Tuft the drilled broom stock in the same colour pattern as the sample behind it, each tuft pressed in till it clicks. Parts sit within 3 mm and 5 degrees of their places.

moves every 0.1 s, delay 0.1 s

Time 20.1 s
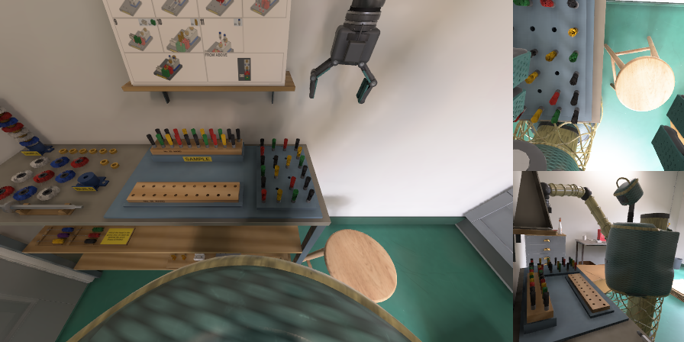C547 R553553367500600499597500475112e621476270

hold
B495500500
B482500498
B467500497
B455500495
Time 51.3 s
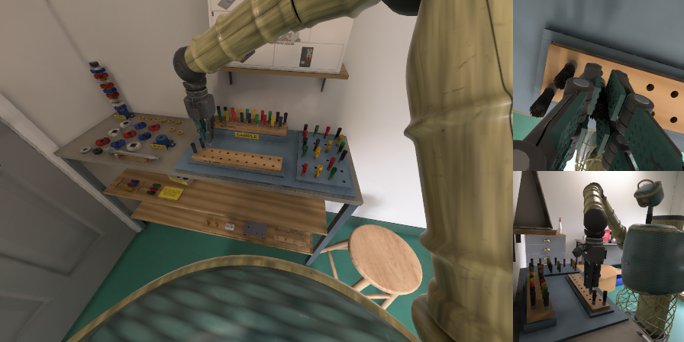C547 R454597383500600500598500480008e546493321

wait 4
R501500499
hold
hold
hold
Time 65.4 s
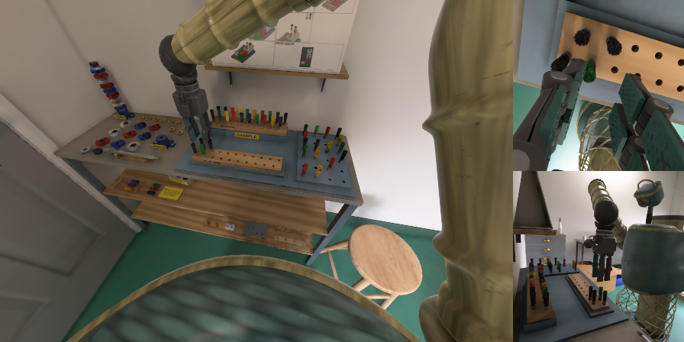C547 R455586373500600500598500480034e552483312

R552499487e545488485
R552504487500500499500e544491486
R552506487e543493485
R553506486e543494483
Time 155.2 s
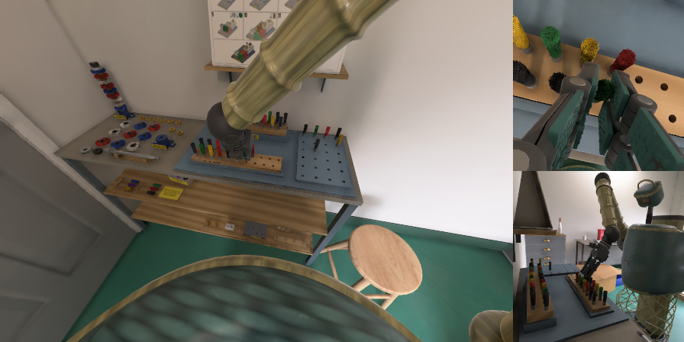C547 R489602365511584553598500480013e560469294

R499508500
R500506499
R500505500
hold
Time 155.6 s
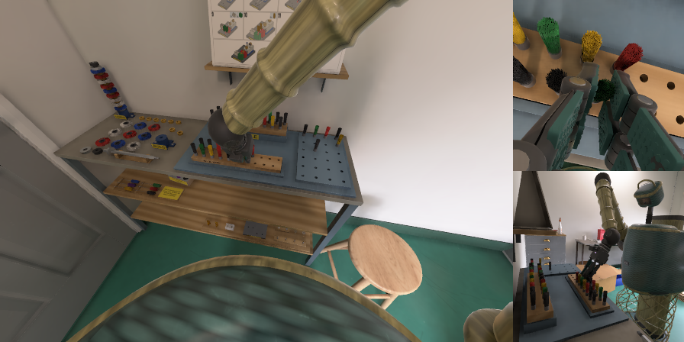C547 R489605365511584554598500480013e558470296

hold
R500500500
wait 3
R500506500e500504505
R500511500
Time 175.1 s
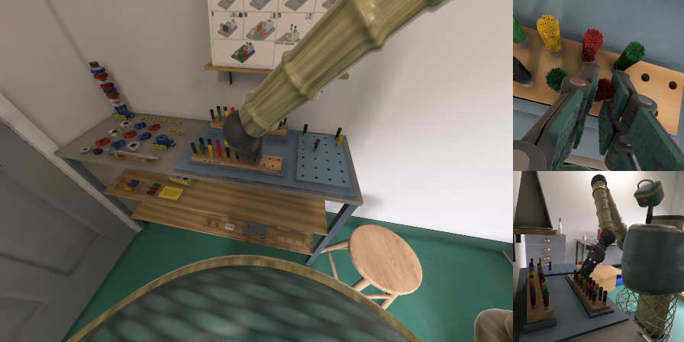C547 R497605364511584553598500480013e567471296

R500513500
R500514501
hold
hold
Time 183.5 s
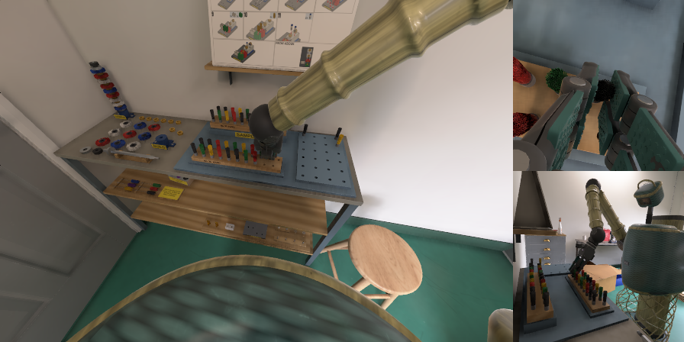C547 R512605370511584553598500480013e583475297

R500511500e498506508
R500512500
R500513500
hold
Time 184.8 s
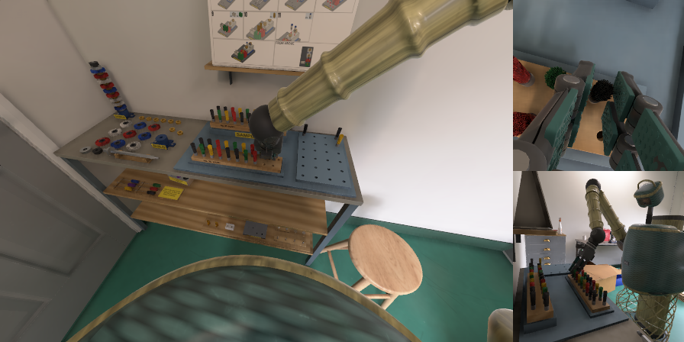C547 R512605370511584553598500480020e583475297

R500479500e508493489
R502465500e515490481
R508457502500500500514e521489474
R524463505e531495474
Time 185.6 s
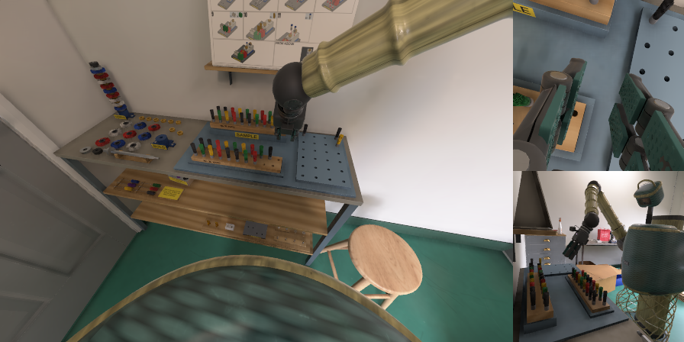C547 R527585374511584553598500480034e603472282

R553506512e538514487
R553506512e536515487
R552506512e535516486
R552506512e533517486
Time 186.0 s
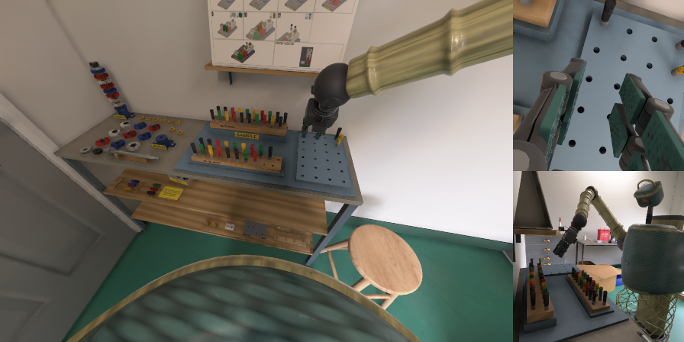C547 R553588380511584553598500480034e624480275

R552507511e531517486
R548507511e528516488
R541507509e523515490
R529507506
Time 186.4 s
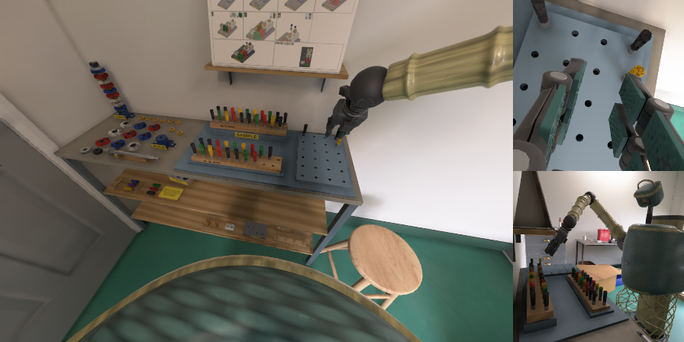C547 R573591384510584553598500480034e634486271

R519505504
R509504503
R504504501
R502503500
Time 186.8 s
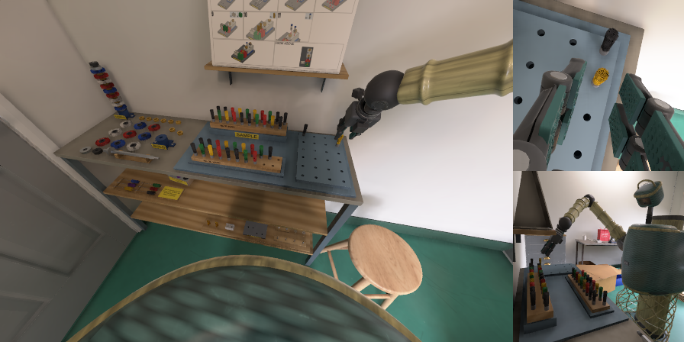C547 R583593386511584553598500480034e639490269

R501502500
hold
hold
hold
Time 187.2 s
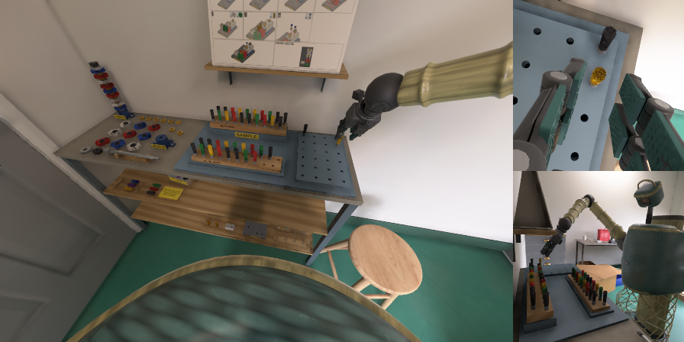C547 R583594386511584553598500480034e640490269

R500512505500500500491
R502524511e499510519
R503531514e500513523
R503528513e499513521
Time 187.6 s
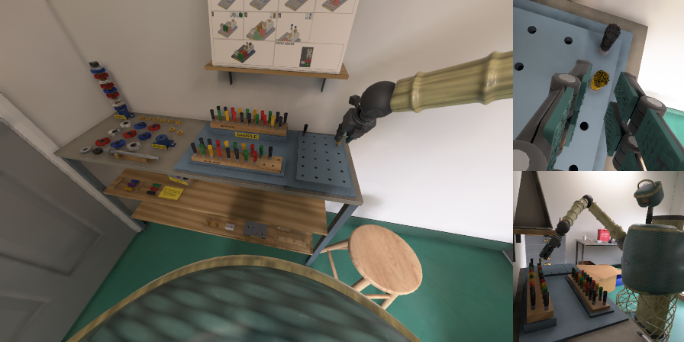C547 R584601389511584553598500480025e639492273

R501518508e499509514
R500508504
hold
hold
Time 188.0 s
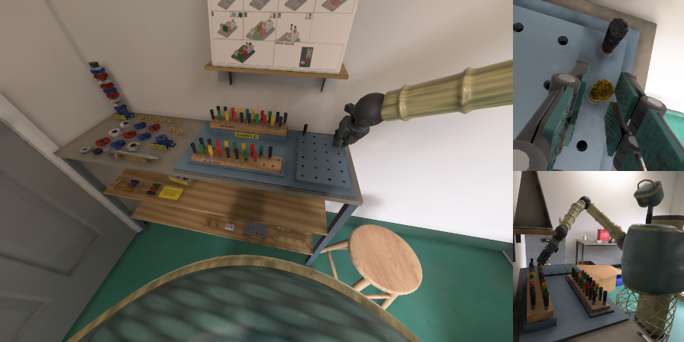C547 R585608393511584553598500480025e639496279

R499500500500500500475
hold
hold
hold
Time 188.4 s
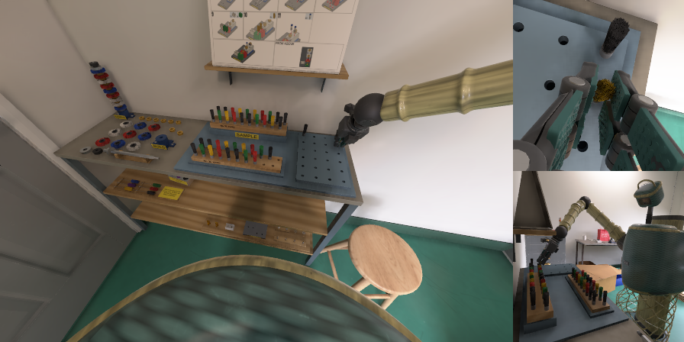C547 R584608393511584553598500480013e639496279

hold
hold
R500490500
R498480499
R486472494
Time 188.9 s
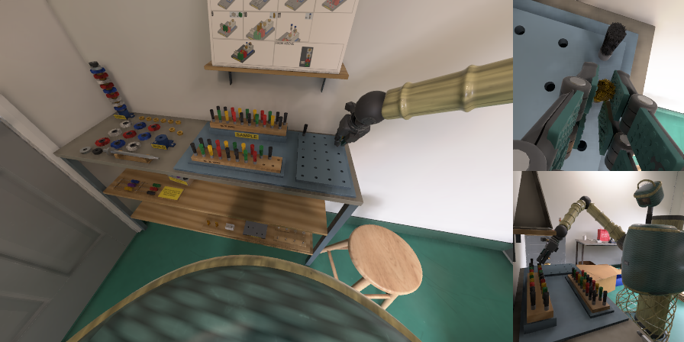C547 R584606392511584553598500480013e639495278

R473470490e488483492
R461475486e482482498
R454483482e477481503
R450490481e473481506
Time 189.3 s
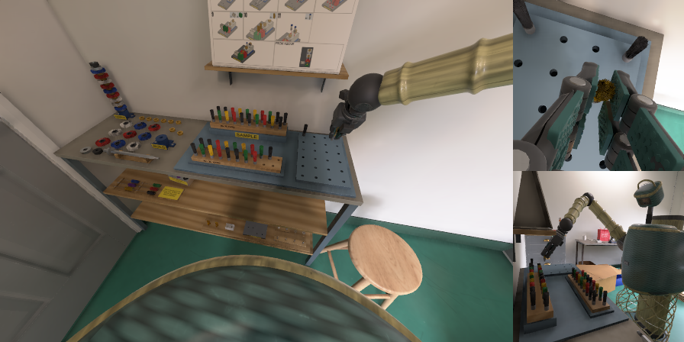C547 R572594388511584553598500480013e633488275

R449491481e471482507
R449491481e470483508
R449491480e468483508
R450492480e467483507
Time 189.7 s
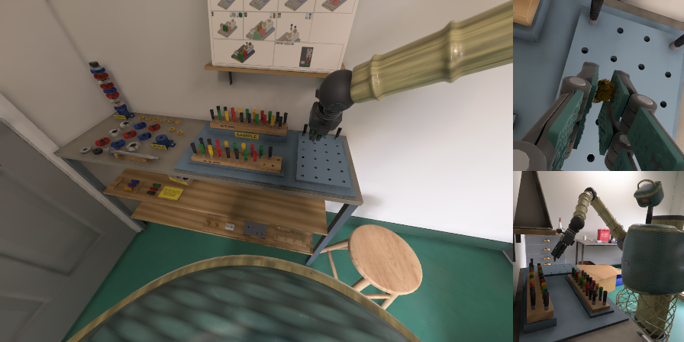C547 R549590379511584553598500480013e621480278

R450492481e466484507
R449492481e465486507
R449493481e463486507
R449498481e461488509
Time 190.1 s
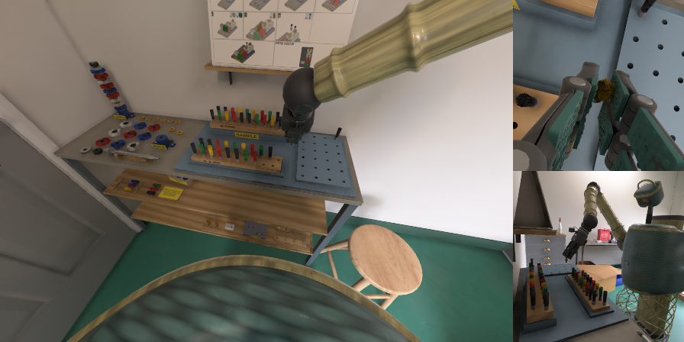C547 R527587370511584553598500480013e605472281

R451506481e460491512
R461519485e462497517
R472528490e468502520
R485527495e479505517
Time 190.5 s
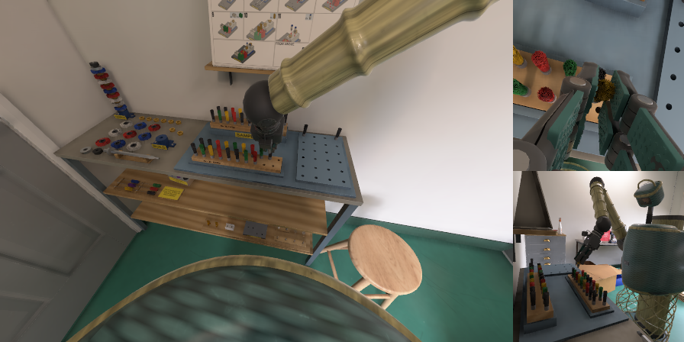C547 R509592363512584553598499479013e587469286

R494519498e489505512
R498511498
R499507499
R500505500
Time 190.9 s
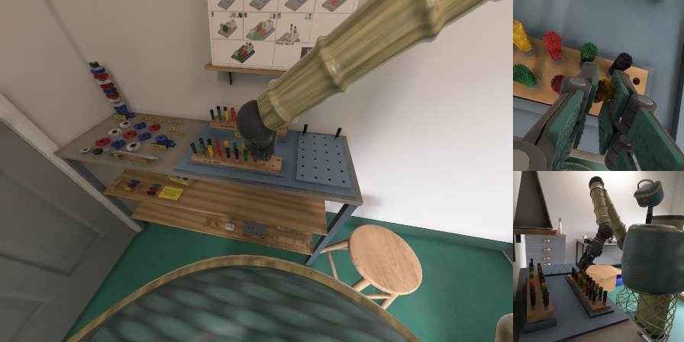C547 R506599362511584553598500480013e580470292

hold
hold
R500500500
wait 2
R500504500
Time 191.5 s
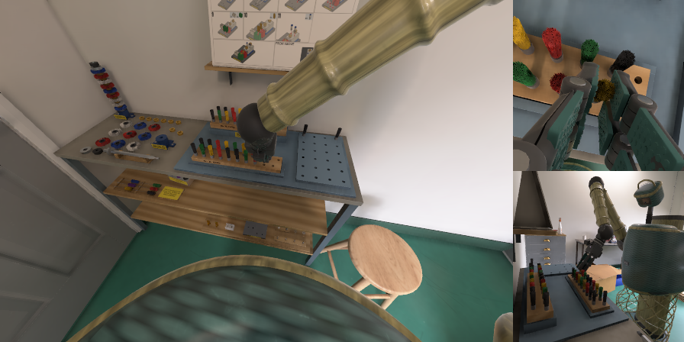C547 R506600362511584553598500480013e580471293

R499508500
R499509501
R500508500
R500506500
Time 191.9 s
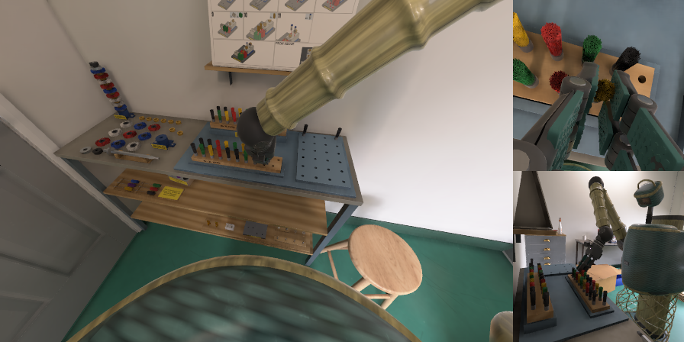C547 R506603362511584553598500480013e578471294

R500505500
hold
hold
hold
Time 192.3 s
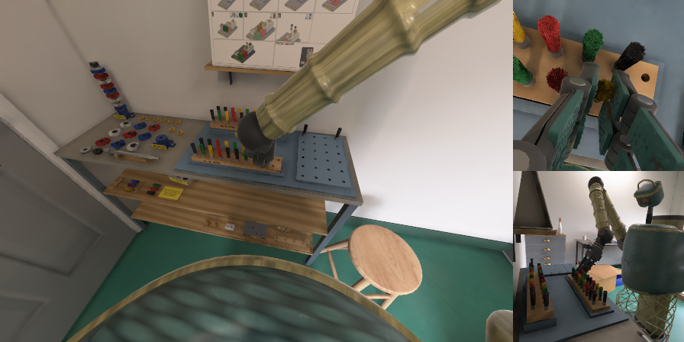C547 R506605362511584553598500480013e577472296

R500506500
R500511500
R500512500e499506508
R500512500
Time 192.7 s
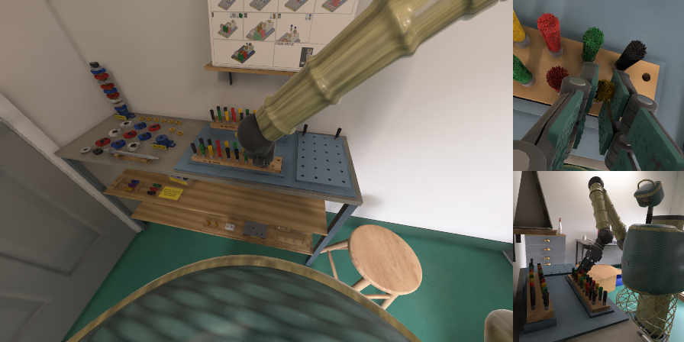C547 R506606362511583554598500480013e576472296

R500513500
hold
hold
R500506501
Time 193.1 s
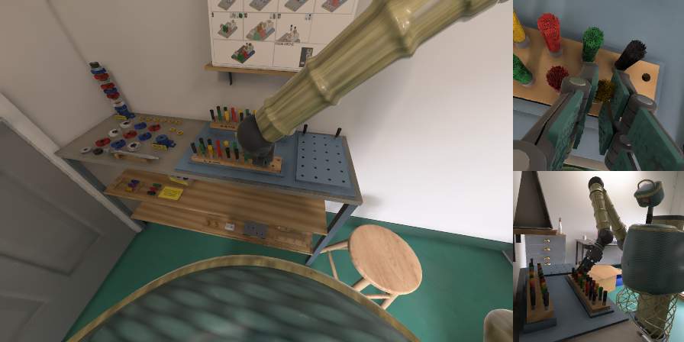C547 R506606362511583555598500480013e577472297

R500501500498500500510
R500500500499500500507
hold
R499499501
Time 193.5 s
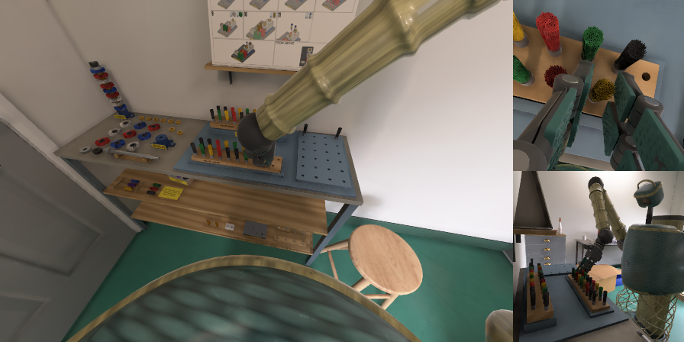C547 R506605362511584554598500480020e577472296

hold
hold
R500490500
R500478500
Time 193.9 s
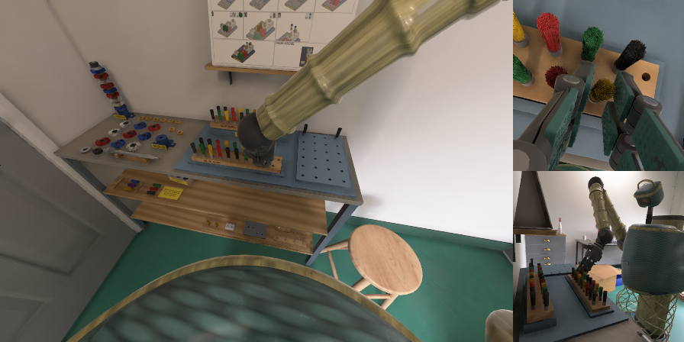C547 R506605362511584553598500480020e577472296

R502464502e517491480
R506457506500500500514e525492478
R518464517e530498483
R531477529e532505492
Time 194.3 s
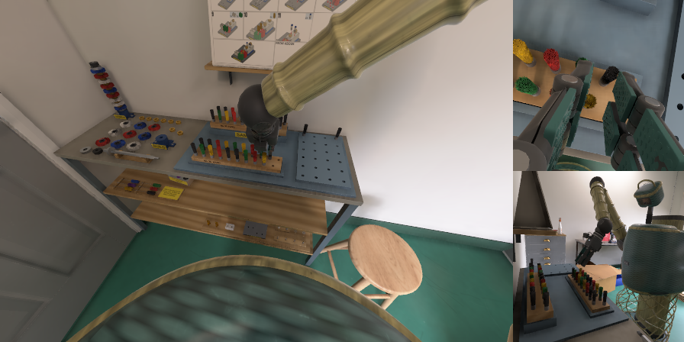C547 R509588366511584554598500480034e588469287

R538491536e532512501
R539501537e529515506
R539505538e526516508
R539507538e524517508
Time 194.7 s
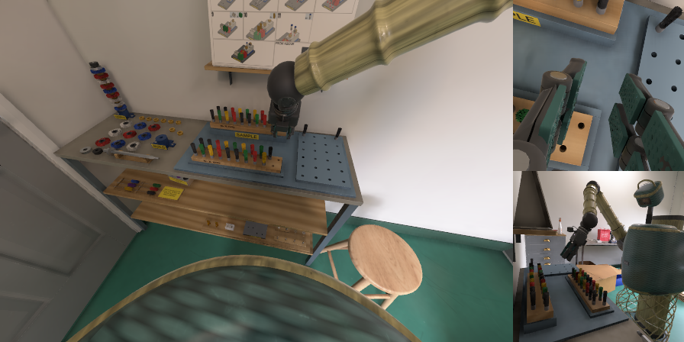C547 R524587379511584553598500480034e598473287

R540507537e523517508
R539508536e521517509
R536508534e518517510
R531509531e515516509
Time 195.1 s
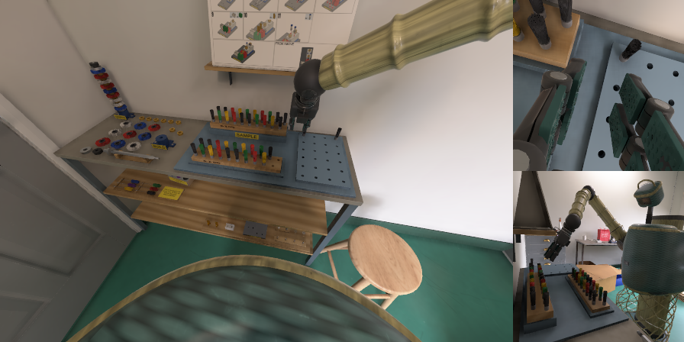C547 R541590396511584553598500480034e609481291

R523508522
R514507514
R507504507
R504504503
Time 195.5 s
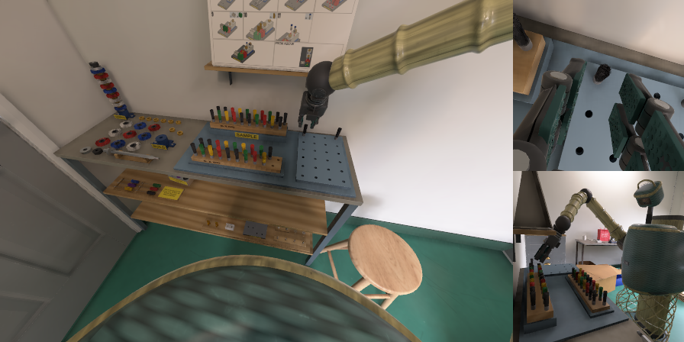C547 R550593405511584553598500480034e614486294

R502503501
R500502501
hold
hold
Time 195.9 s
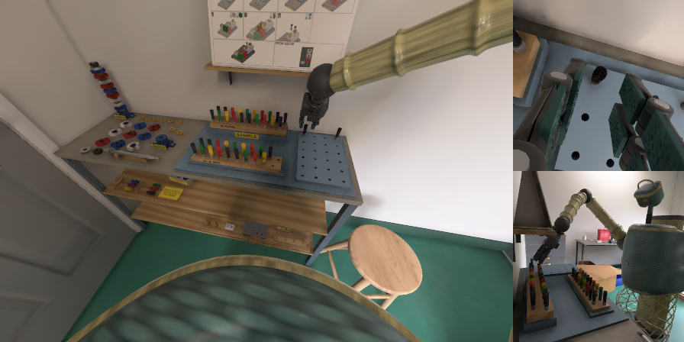C547 R551595405511584553598500480034e614487295

hold
R501512505500500500491
R502524511e498513516
R503531514e498517520
R503528513e497515518
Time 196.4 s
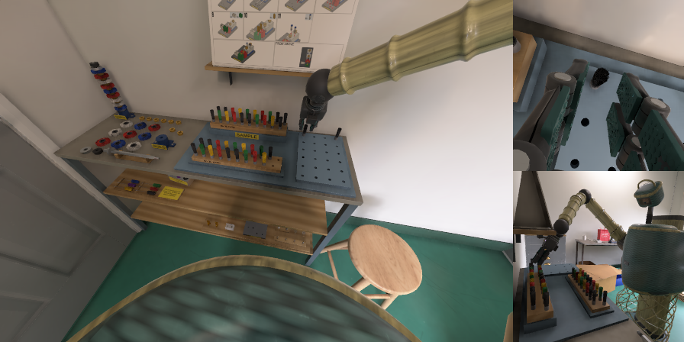C547 R551600408511584553598500480025e613490299

R501518508
R500508504
R500502501
R500500500
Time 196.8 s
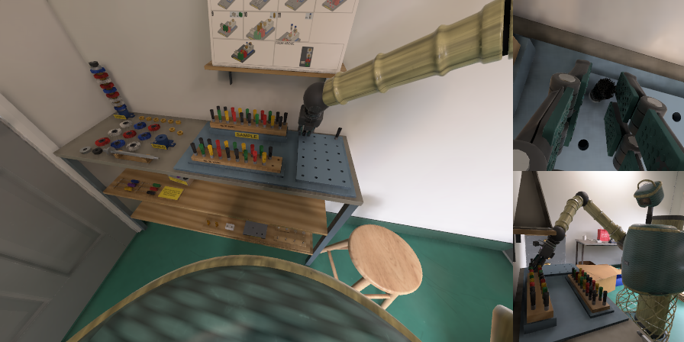C547 R552608411511584553598500480025e612494304

R500500500500500500475
hold
hold
hold
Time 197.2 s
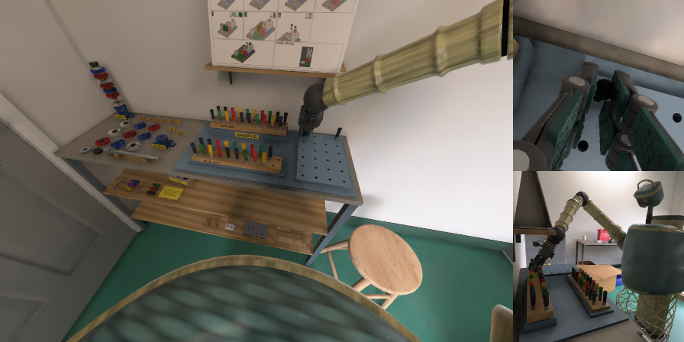C547 R552608412511584553598500480013e612494304

hold
hold
R500491500
R499482498
R497474487e504487484
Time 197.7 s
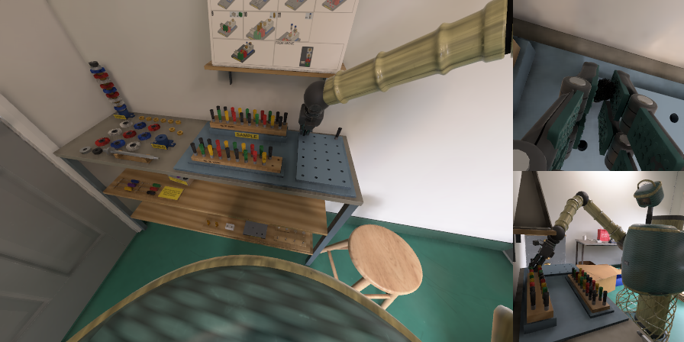C547 R552606411511584553598500480013e612493303

R494471475e506483477
R493470465e506480471
R490472460e505479469
R485478459e500480473
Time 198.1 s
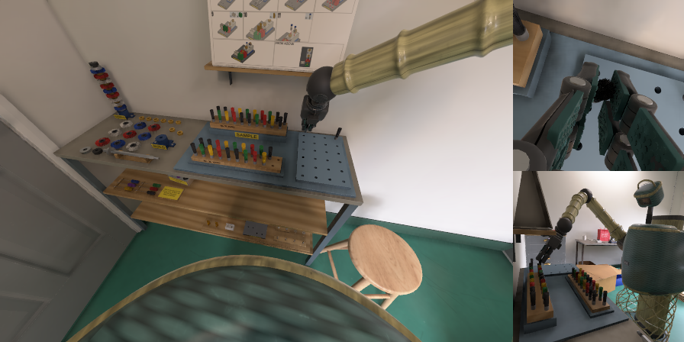C547 R550594400511584554598500480013e614486294

R479486459e494481479
R471497462e486485489
R465507466e478487499
R461514470e472489507
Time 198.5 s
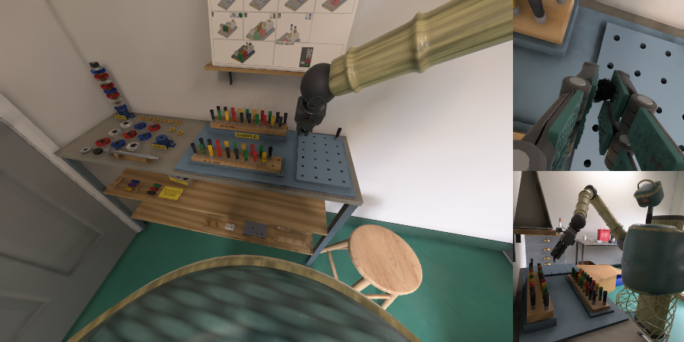C547 R540589383511584554598500480013e612478284

R461517473e470492512
R466518477e473495512
R474515482e478497511
R482512487e485499509
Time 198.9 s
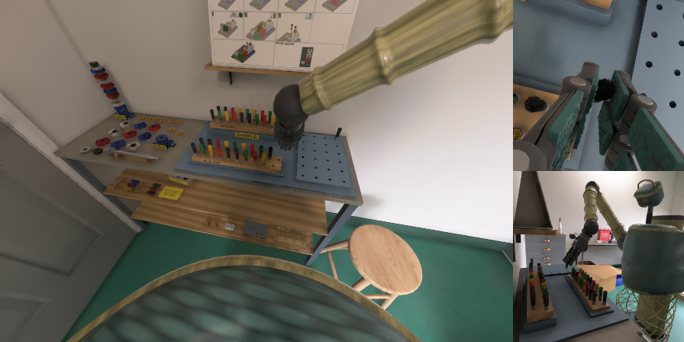C547 R525596371511584554598500479013e599474288

R489509493
R494507496
R497505498
R499503499
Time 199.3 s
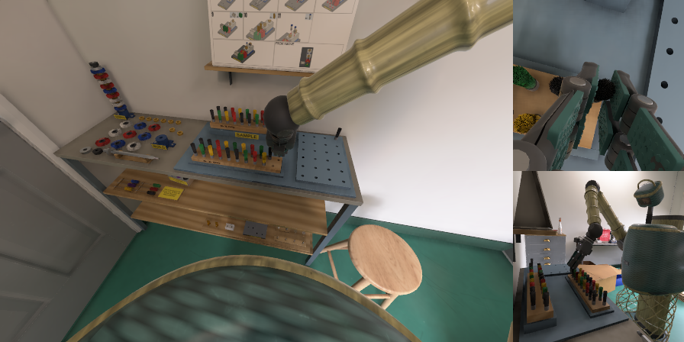C547 R520600368511584553598500480013e594474291

hold
hold
R500500500
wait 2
R500504499
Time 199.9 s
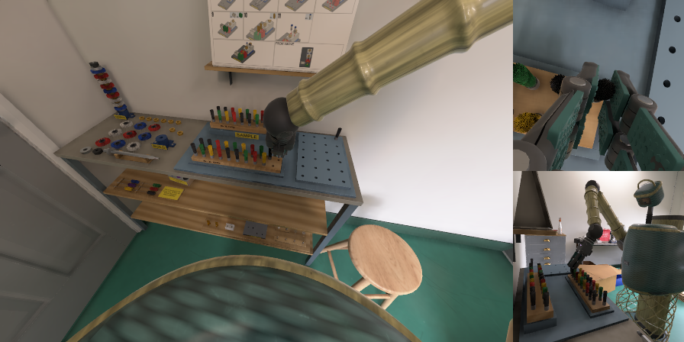C547 R520600368511584553598500480013e593474292

R500508499
R500510500
R500508500
R499506500
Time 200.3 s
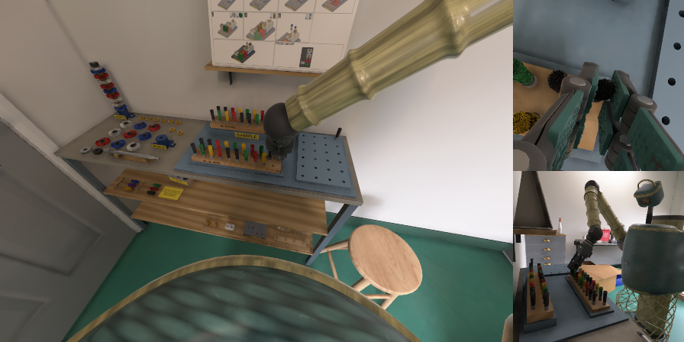C547 R520604368511584553598500480013e592475293

R500505500
hold
hold
R500500500
hold
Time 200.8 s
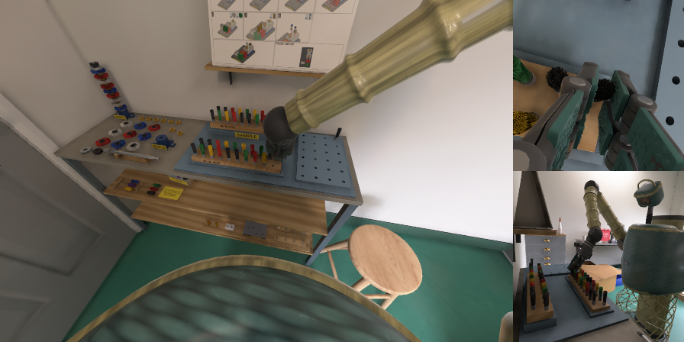C547 R520605368511584553598500480013e592476295

R500501500
R500505500
R500510500
R500512500
R500512500
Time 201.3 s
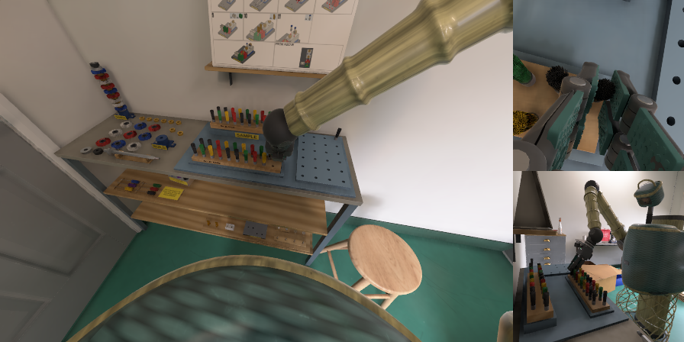C547 R520606368511583555598500480013e591476296

R500512501
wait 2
R500506501e504505504
R500501501498500500510
R500500500499500500507
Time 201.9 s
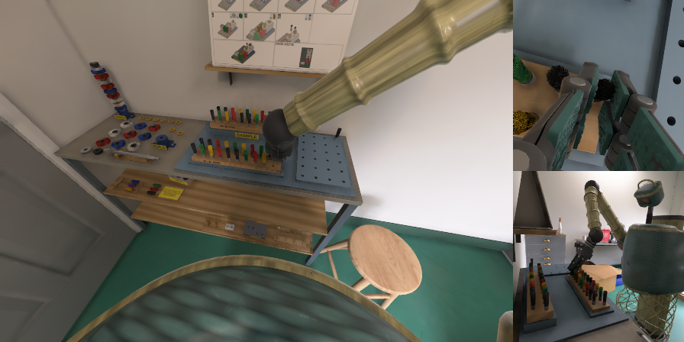C547 R520606368511583554598500480013e591476296

hold
hold
hold
hold
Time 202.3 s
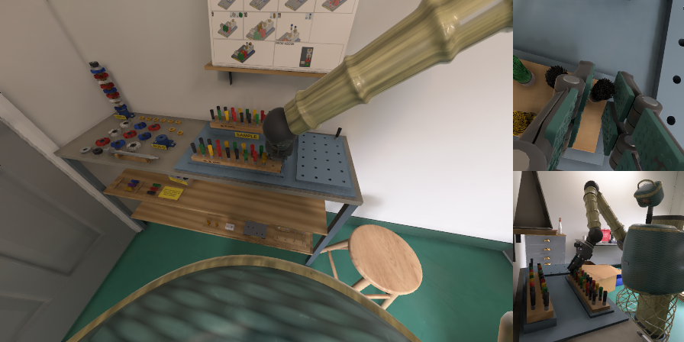C547 R520606368511584554598500479020e592476295

R500490500
R500479501
R502464501e513489477
R508456502500500500514e520490472
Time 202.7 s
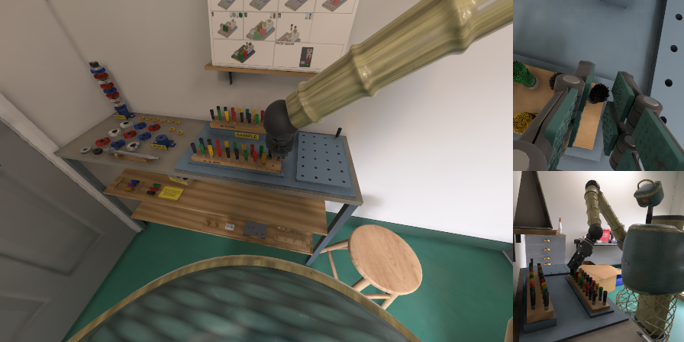C547 R520600368511584554598500480020e593474292

R524463508e530496473
R539476514e537504478
R548491518e540511484
R552499518e539514488
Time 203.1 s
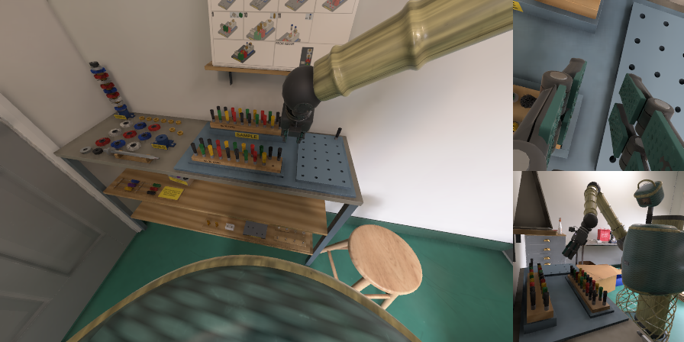C547 R532586373511584553598500480034e605473281

R551504518e535516490
R551506519e533517491
R551507518e532518491
R551507518e530517491
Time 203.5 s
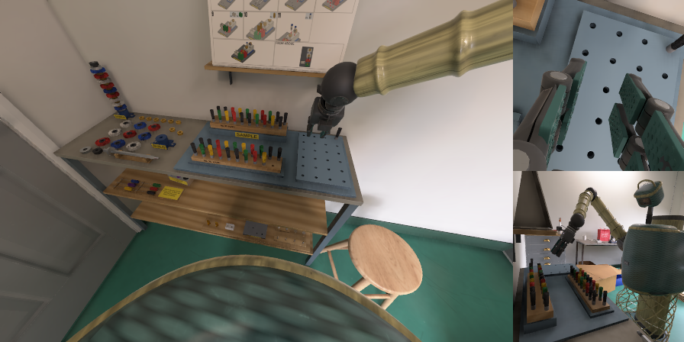C547 R555588381511584553598500480034e622480276

R551506519e528518492
R549507519e526518493
R544508520e521517497
R537508521e515515502
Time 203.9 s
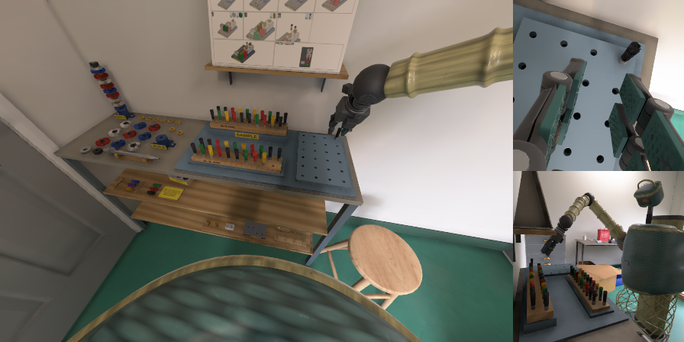C547 R577591389511584553598500480034e635488273

R522506519e507511506
R508506515
R502504511
R500502507
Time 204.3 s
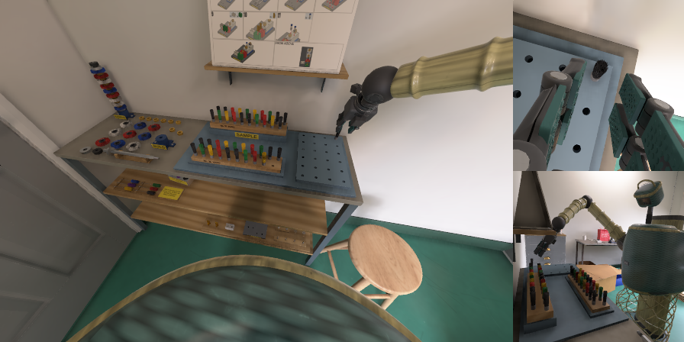C547 R585594397511584553598500480034e639493275

R500501504
hold
R500500501
hold
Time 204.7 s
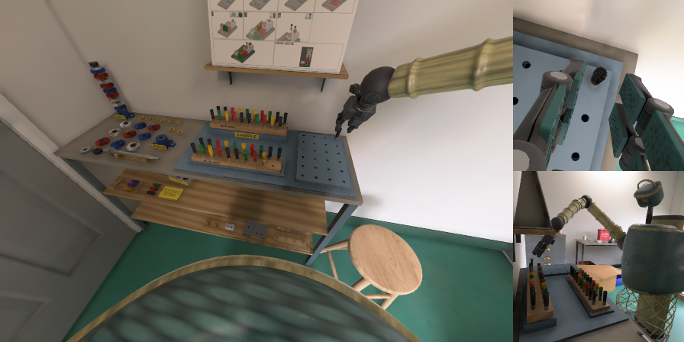C547 R586594399511584553598500480034e638493277

hold
hold
R500512505500500500491
R502524510
R503530514e499513520
